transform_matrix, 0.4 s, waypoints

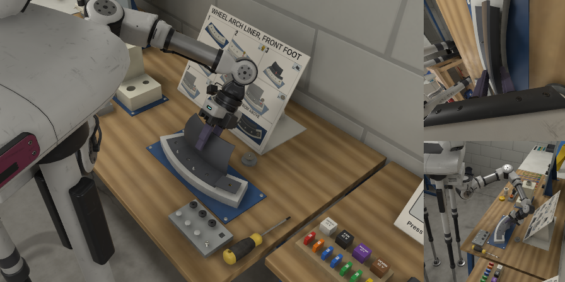R 573 -120 70, -53 24 -81, 75 -31 -58, 25. Base. Camera -156 -528 814, 67 35 -66, 46 -89 0
matrix: 0.391 0.751 -0.533 0.573 0.920 -0.312 0.236 -0.120 0.011 -0.583 -0.813 0.070; gripper: 0.025
base: 0.000 0.000 0.000

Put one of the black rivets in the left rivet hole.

matrix: 0.391 0.751 -0.532 0.620 0.920 -0.312 0.236 -0.141 0.011 -0.582 -0.813 0.163
